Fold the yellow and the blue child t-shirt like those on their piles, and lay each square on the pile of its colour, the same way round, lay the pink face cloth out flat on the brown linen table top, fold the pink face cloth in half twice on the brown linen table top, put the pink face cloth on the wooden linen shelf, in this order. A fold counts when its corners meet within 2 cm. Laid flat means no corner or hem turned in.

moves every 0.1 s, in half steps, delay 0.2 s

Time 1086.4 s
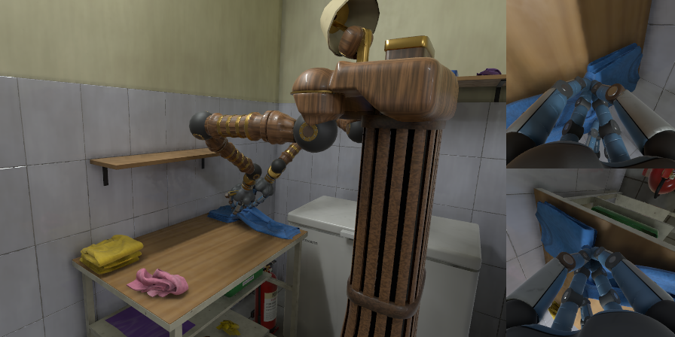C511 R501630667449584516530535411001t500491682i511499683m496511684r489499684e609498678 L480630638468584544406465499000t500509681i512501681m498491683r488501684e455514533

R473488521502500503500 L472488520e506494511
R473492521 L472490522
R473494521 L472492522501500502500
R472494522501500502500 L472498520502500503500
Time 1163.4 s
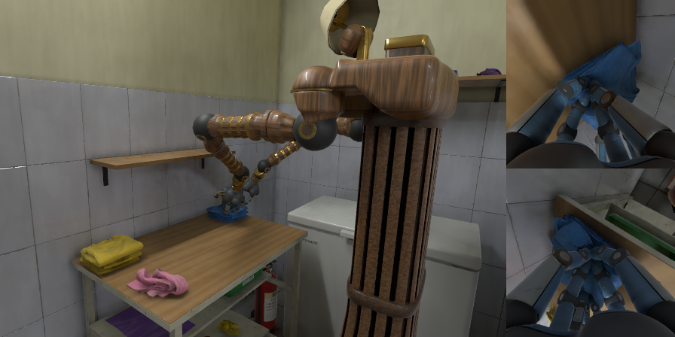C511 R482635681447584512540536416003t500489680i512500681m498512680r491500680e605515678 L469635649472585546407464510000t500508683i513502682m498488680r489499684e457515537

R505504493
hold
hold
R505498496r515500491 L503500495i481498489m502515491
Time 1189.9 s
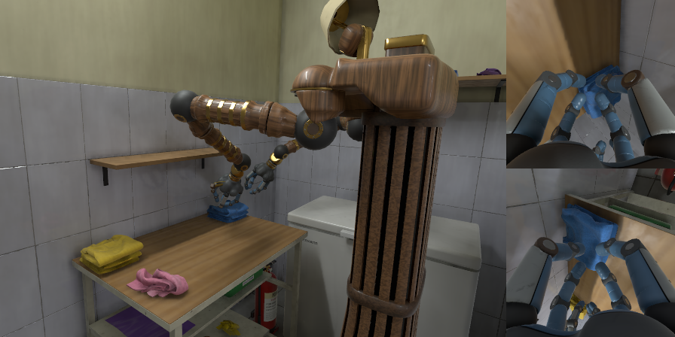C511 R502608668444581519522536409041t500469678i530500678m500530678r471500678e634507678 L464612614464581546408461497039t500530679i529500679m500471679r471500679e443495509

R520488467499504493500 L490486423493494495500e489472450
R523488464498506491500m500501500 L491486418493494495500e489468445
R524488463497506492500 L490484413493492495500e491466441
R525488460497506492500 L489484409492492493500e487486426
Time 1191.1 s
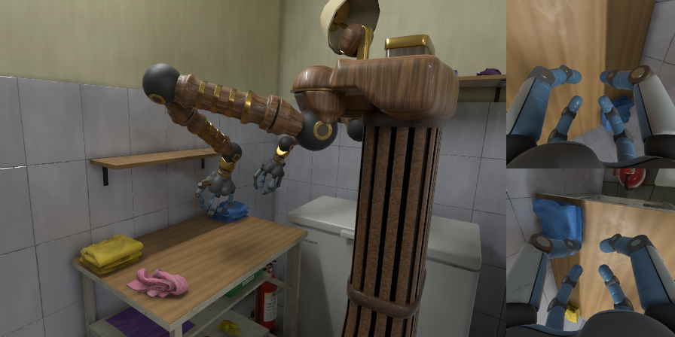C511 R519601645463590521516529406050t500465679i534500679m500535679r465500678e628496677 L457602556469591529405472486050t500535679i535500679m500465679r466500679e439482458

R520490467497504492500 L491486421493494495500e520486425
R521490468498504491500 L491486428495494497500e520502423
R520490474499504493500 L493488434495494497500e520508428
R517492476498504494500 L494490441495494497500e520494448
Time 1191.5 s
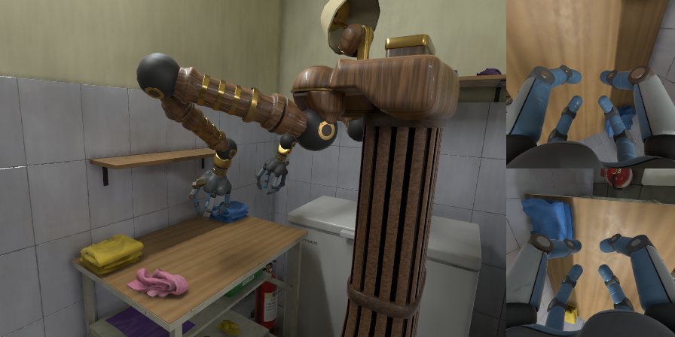C511 R524599638469593521514526404050t500465679i534500679m500535679r465500678e625493677 L455599539471593524405475483050t500535679i535500679m500465679r466500679e444482438

R515494480498504494500 L496492452495496497500
R508498488 L497494474
hold
hold
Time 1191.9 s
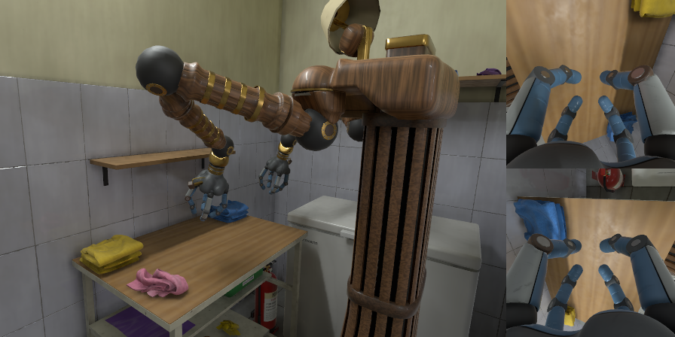C511 R526598634472594520513525404050t500465679i534500679m500535679r465500678e623491677 L454597528473594520405476481050t500535679i535500679m500465679r466500679e448479428

R503498500
hold
hold
L503500498
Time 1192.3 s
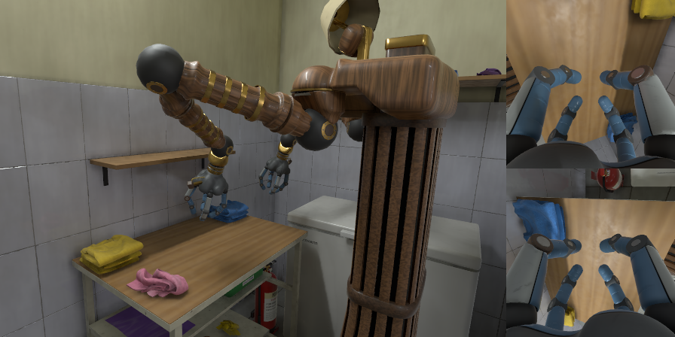C511 R526598634473594520513524404050t500465679i534500679m500535679r465500678e623491677 L454597529473594520405476481050t500535679i535500679m500465679r466500679e448479428

hold
hold
L502498499
hold
hold
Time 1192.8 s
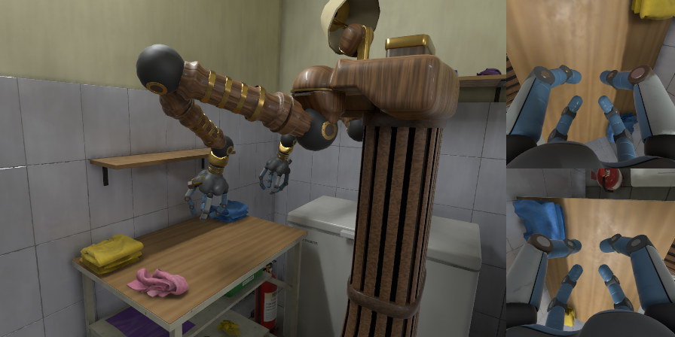C511 R526598634473594520513524404050t500465679i534500679m500535679r465500678e623491677 L454598529473594520405476481050t500535679i535500679m500465679r466500679e448479428

B500503500
B498512500
B497524500
B495536500
B494546501
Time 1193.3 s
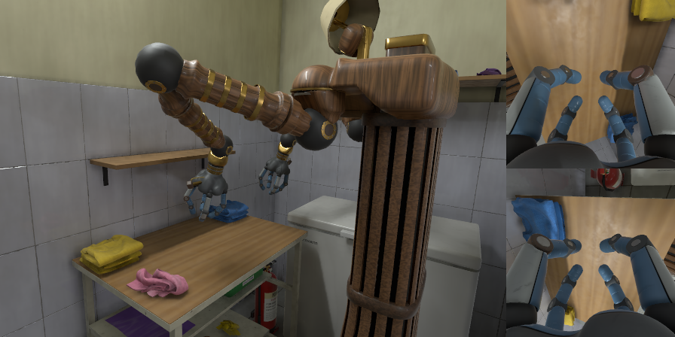C511 R525598630472594520513524404050t500465679i534500679m500535679r465500678e621491672 L452597525472594519405476482050t500535679i535500679m500465679r466500679e445479423

R498496491 B493553501
B492558500
B492559500
B492557500
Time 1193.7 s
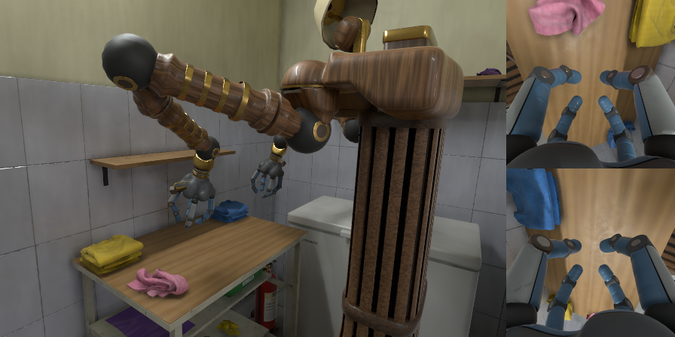C511 R513597609472594520513524404050t500465679i534500679m500535679r465500678e609491652 L441598503473594520405476481050t500535679i535500679m500465679r466500679e435479403

B493553501
B494546501
B495537500
B496525500
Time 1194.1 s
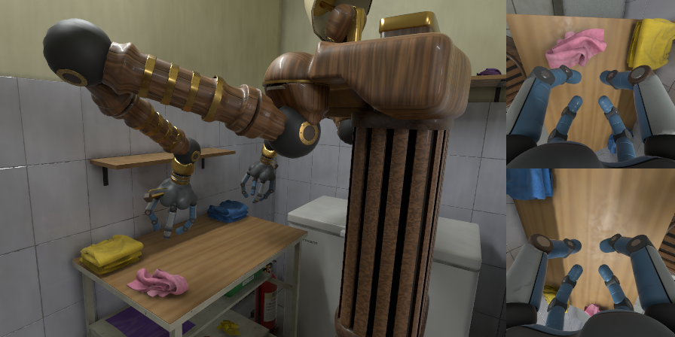C511 R502597587473594520513525404050t500465679i534500679m500535679r465500678e598491631 L430598482473594520405476481050t500535679i535500679m500465679r466500679e424479382

B498513500
hold
hold
hold
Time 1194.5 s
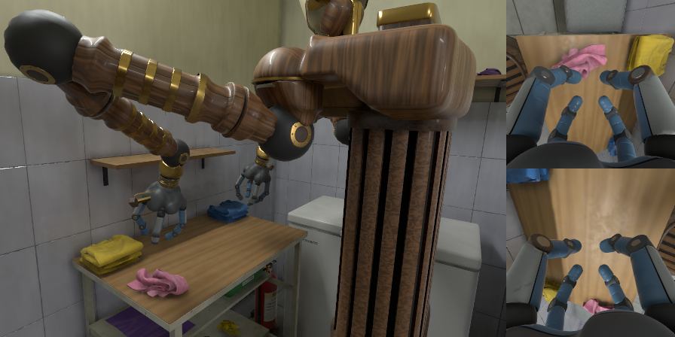C511 R499597581473594520513525404050t500465679i534500679m500535679r465500678e596491625 L426598476473594520405476481050t500535679i535500679m500465679r466500679e420479376

hold
hold
hold
hold
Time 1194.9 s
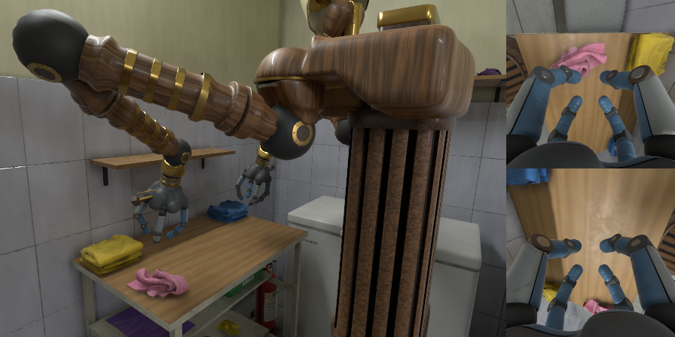C511 R499598582472594520513524404050t500465679i534500679m500535679r465500678e595491625 L427598476473594520405476481050t500535679i535500679m500465679r466500679e421479376

hold
hold
Lt500505501i507500502m500495501r492500502
Lt500524506i537500507m500476506r463500507
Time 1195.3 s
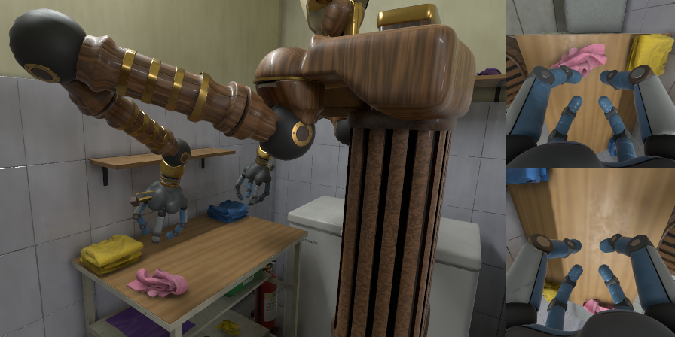C511 R499598582472594520513524404050t500465679i534500679m500535679r465500678e595491625 L427598476473594520405476481050t500535679i535500679m500465679r466500679e420479376

Lt500547506i570500501m500449505r430500501
Lt500560501i592500483m500440500r408500483
Lt500548495i575500474m500447494r424500474
Lt500530493i545500477
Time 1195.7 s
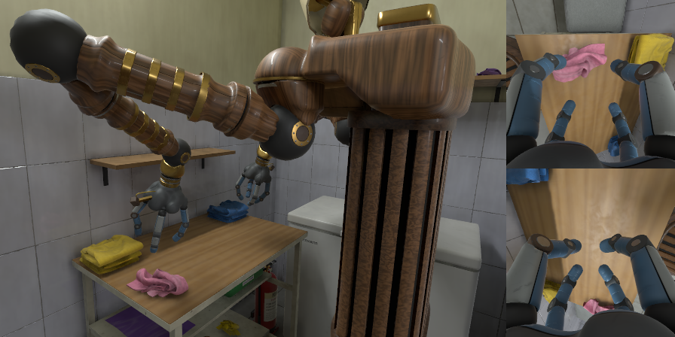C511 R499598582472594520513524404050t500465679i534500679m500535679r465500678e595491625 L427598476473594520405476481138t500580686i598500683m500422686r402500683e420479376

Lt500515495i519500487r479500485
Li509500493
hold
Lt500487500m500504500
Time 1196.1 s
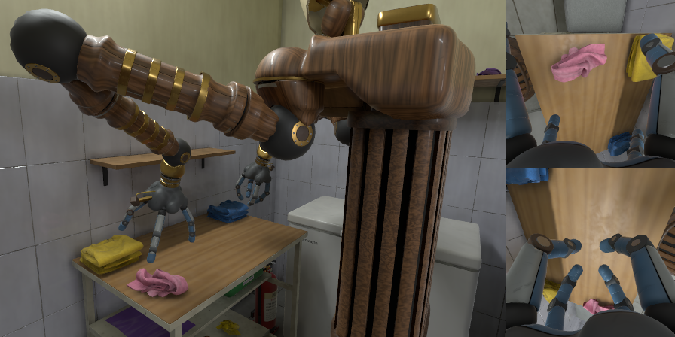C511 R499598582472594520513524404050t500465679i534500679m500535679r465500678e595491625 L427598476473594520405476481196t500611679i644500659m500391679r355500659e420479376

L499500498500502500500t500485501m500510500e498514494
L494500499499504498500t500487500m500511500e498522491
L493500501497506500500t500493500m500510500e496524488
L494500499497506500500t500495500m500510500e497520492
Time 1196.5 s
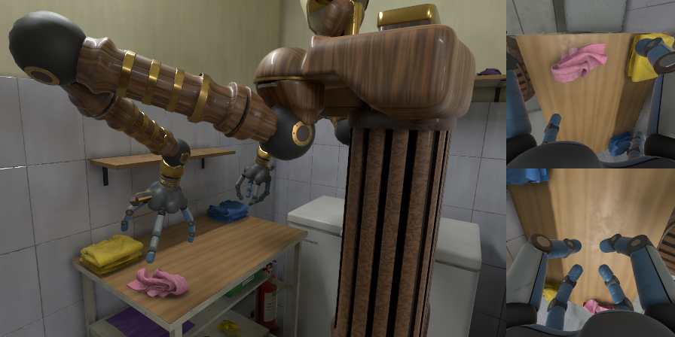C511 R499598582472594520513524404050t500465679i534500679m500535679r465500678e595491625 L426598476473594520404477483178t500597679i646500658m500400679r354500658e420481374

L494502499499506498500t500496500m500510500e499508498
L493502501499506498500t500495500m500510500
L493502501497508500500t500494500m500510500
L493502501497508500500t500493500m500511500
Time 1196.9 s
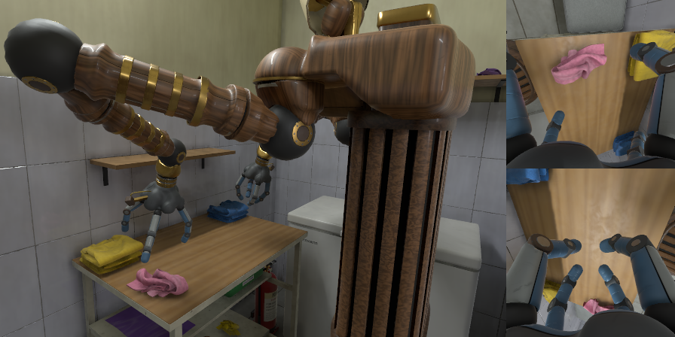C511 R499598582472594520513524404050t500465679i534500679m500535679r465500678e595491625 L424598476475595519403477488160t500591679i646500658m500412679r354500658e420483373

L493504501499508498500t500493500m500511500
L493504501499508498500t500493500m500511500
L492504499497508500500t500493500m500511500
L492504499497508500500t500492500m500511500
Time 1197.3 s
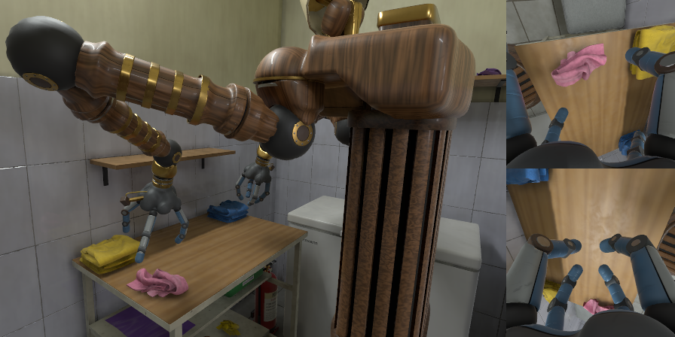C511 R499598582472594520513524404050t500465679i534500679m500535679r465500678e595491625 L422599477477596519403478495139t500582679i646500658m500424679r354500658e420482374

L491506502496508498500t500492500m500512500
L491506502496508498500t500492500m500512500
L491508502498510497500t500492500m500512500
L490508500499510498500t500489500m500513500
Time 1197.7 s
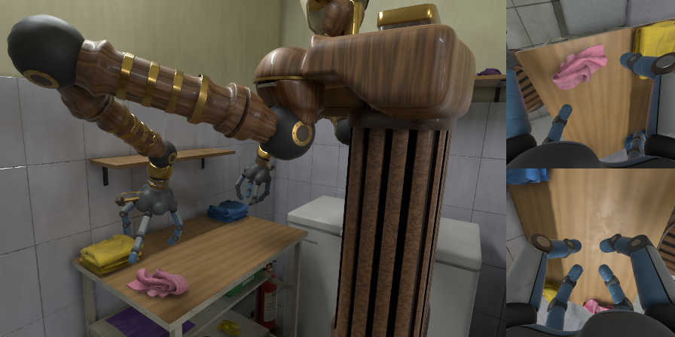C511 R499598582472594520513524404050t500465679i534500679m500535679r465500678e595491625 L420601477480596518402479501115t500573679i646500658m500438679r354500658e420481375

L490508500497510500500t500488500m500513500
L491508502496510498500t500488500m500513500
L490508503496510498500t500487499m500513499
L491510502497510500500t500487499m500514499
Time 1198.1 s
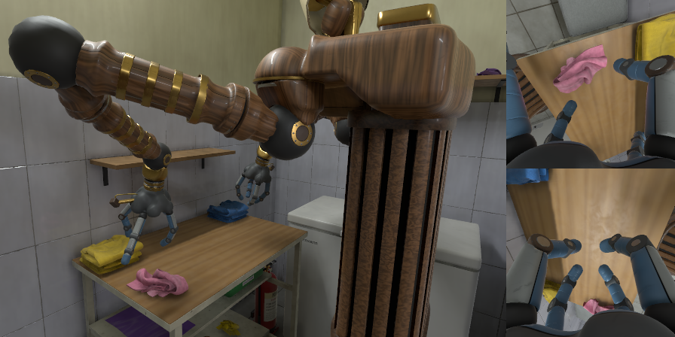C511 R499598582472594520513524404050t500465679i534500679m500535679r465500678e595491625 L417603478483597517402481510087t500559679i646500658m500453679r354500658e419481377

L491512502497510500500t500487500m500513500
L490512500496510498500t500489500m500512500
L491510502496510498500t500489500m500505500
L491512502496510498500t500488500m500505500
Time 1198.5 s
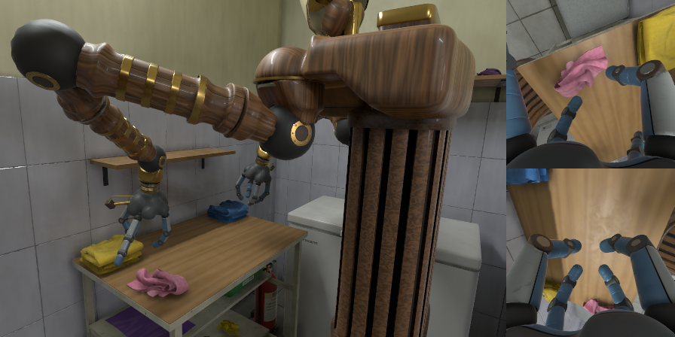C511 R499598582472594520513524404050t500465679i534500679m500535679r465500678e595491625 L415606478485598515403482518056t500543679i646500658m500468679r354500658e418482379

L491514502496512498500t500488500
L490514503496512498500t500500499m500504499
L491512502496510498500t500497498i498500502m500508496r502500502e492504519
L491512502497510500500t500496500i500500499m499500500r500500499e494504518
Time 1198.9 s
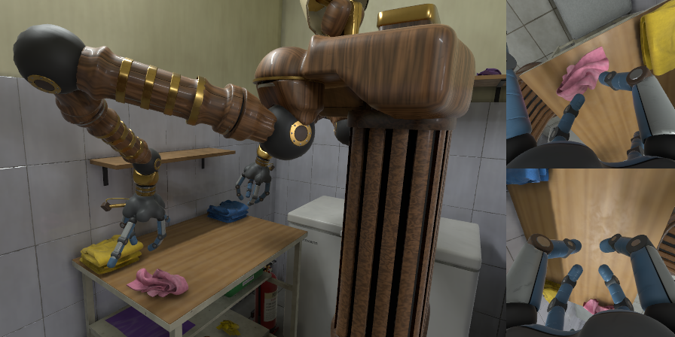C511 R499598582472594520513524404050t500465679i534500679m500535679r465500678e595491625 L413609479488598513405485527039t500531679i646500658m500473679r354500658e417484382

L492514503497510500500t500496500i499500500m500502499r501500500
L492514503496510498500t500496499i497500502m500505498r502500502
L491514505496512498500t500500501i503500497m500498501r497500497
L492514503498512497500t500500501m500499500
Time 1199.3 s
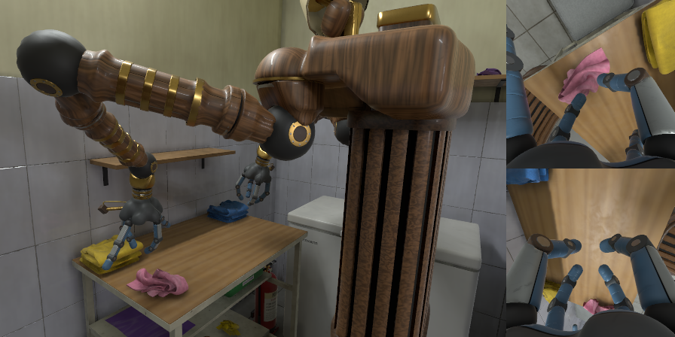C511 R499598582472594520513524404050t500465679i534500679m500535679r465500678e595491625 L410613480490599511407487535032t500528678i640500663m500476677r359500662e415485385

L492514503497510500500t500497499i505500496m500502499r497500498
L494516502497510500500t500499500i508500493m500497501r495500496
L495516504496510498500i505500496
L494514505496510498500i503500497r497500497
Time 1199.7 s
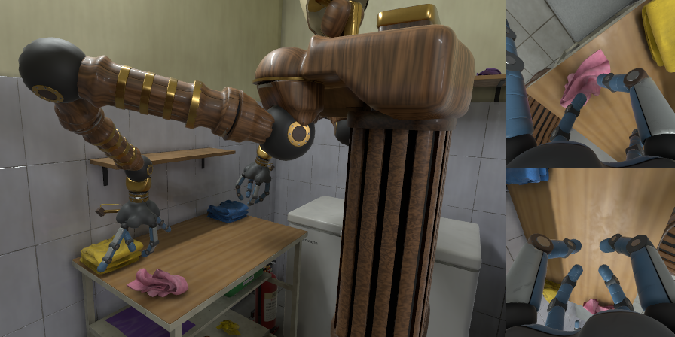C511 R499598582472594520513524404050t500465679i534500679m500535679r465500678e595491625 L409616481493599510411489543029t500526678i643500660m500477677r357500660e414487387

L494514505497510500500
L494514502497510500500
L495514504496510498500
L495516504496510498500e492512522
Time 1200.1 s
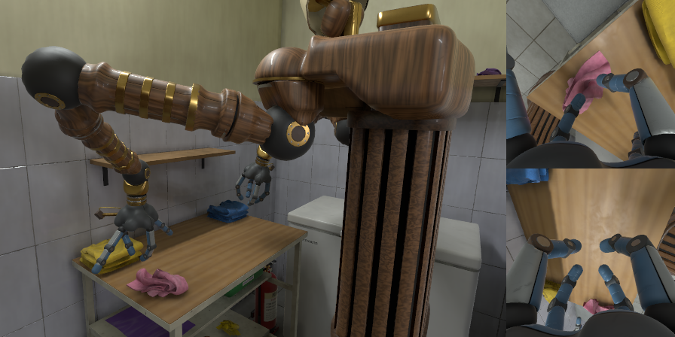C511 R499598582472594520513524404050t500465679i534500679m500535679r465500678e595491625 L407620482495600508414492551035t500527679i646500658m500473678r354500657e413490390

L495516504497508500500e493510521
L495516504497508500500
L497518502496508498500
L497518502499508498500
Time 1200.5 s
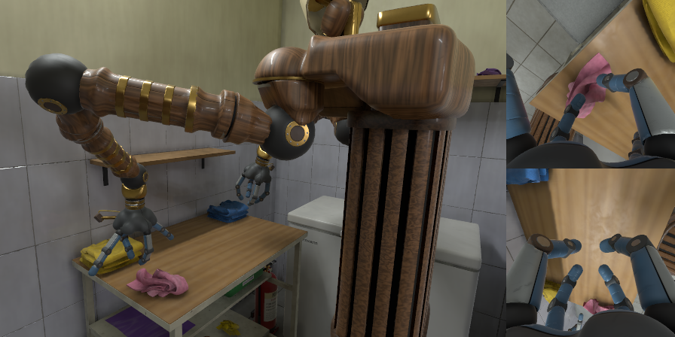C511 R499598582472594520513524404050t500465679i534500679m500535679r465500678e595491625 L406624483497600505418494557035t500527679i646500658m500473678r354500657e411493394

L495518504499508498500
L497516502497508500500
L497516502497508500500
L497516502497508500500
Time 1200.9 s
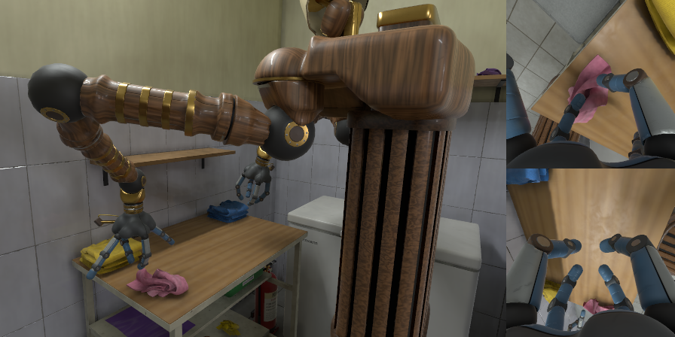C511 R499598582472594520513524404050t500465679i534500679m500535679r465500678e595491625 L404628483498600503421497562035t500527679i646500658m500473678r354500657e410496397

L498516501497508500500
L498516501499506498500
L498514501499506498500e496510518
L498512501497506500500e496508521
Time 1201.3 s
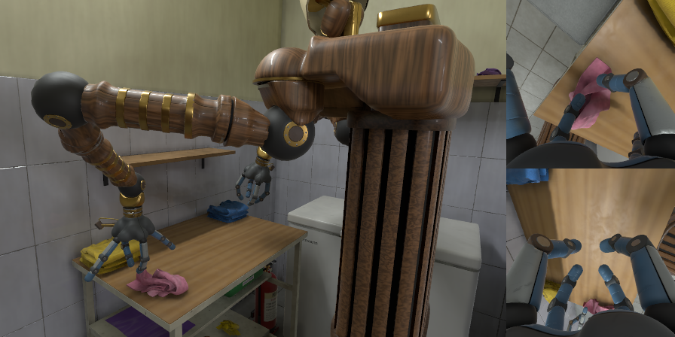C511 R499598582472594520513524404050t500465679i534500679m500535679r465500678e595491625 L404632484500600501425499566035t500527679i646500658m500473678r354500657e409500399

L497510502498504501500
L497510500500504500500
hold
L502500499
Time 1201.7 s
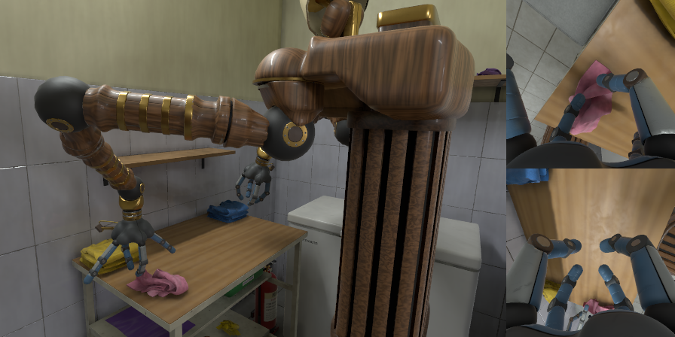C511 R499598582472594520513524404050t500465679i534500679m500535679r465500678e595491625 L403635485500600500428500569035t500527679i646500658m500473678r354500657e409501401

hold
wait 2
L502512499
L500526500498500501500
L500532500
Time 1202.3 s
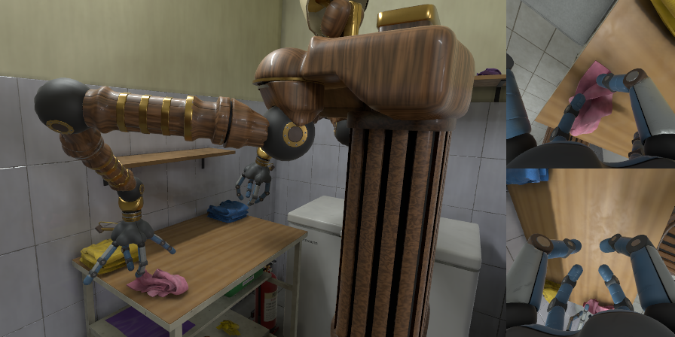C511 R499598582472594520513524404050t500465679i534500679m500535679r465500678e595491625 L403635485500600500428500569035t500527679i646500658m500473678r354500657e409502401

L501528502
L503526500
L500522500e497518510
L500518500e499514511
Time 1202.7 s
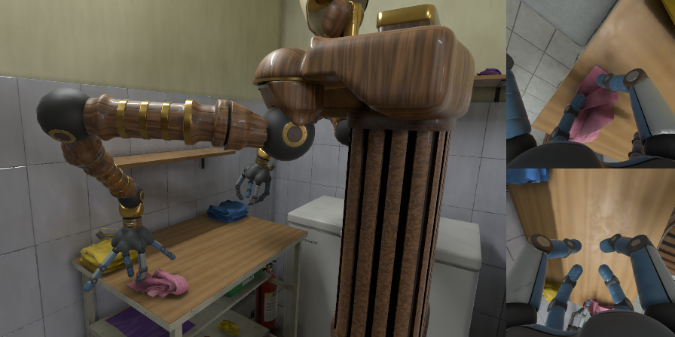C511 R499598582472594520513524404050t500465679i534500679m500535679r465500678e595491625 L403642485500600499428500569035t500527679i646500658m500473678r354500657e408508403

L503514500e498512514
L502510499
L500504500
hold
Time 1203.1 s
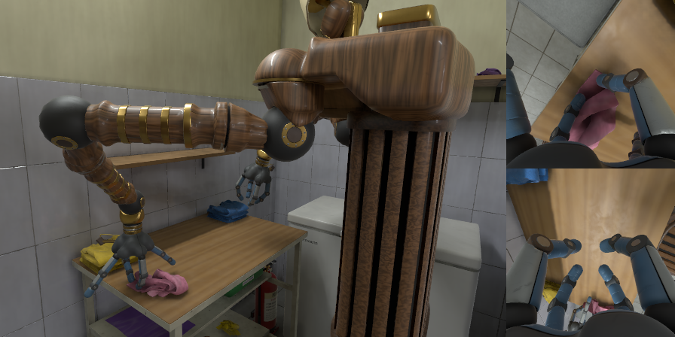C511 R499597582472594520513524404050t500465679i534500679m500535679r465500678e595491625 L403646485500600499428500569035t500527679i646500658m500473678r354500657e408509405

hold
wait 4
L502502499m499499501
L502506499
L502506499
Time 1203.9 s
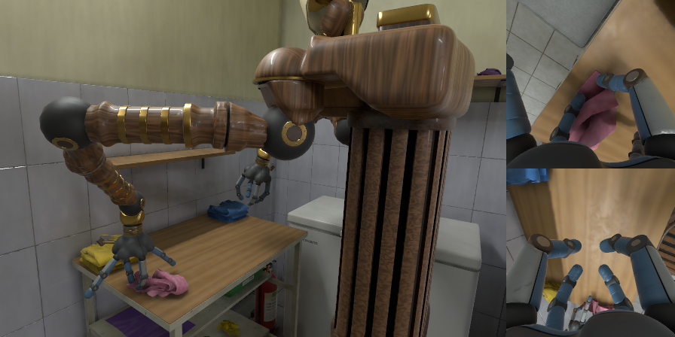C511 R499598582472594520513524404050t500465679i534500679m500535679r465500678e595491625 L402647485500600499428500569034t500527679i646500658m500473678r354500657e408510405

Lt500501501
L502504499
L502502499
hold
Lm499498501
hold
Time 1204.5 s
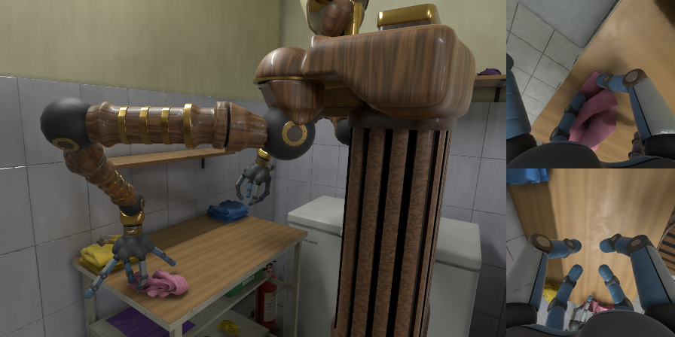C511 R499598582472594520513524404050t500465679i534500679m500535679r465500678e595491625 L402647485500600500428500569034t500527679i646500658m500473679r354500657e408510405

hold
Lt500495500m500504500
Lm500505500
Lt500495500
Lt500495500m500505500
Lt500496500m500505500
Lt500495500
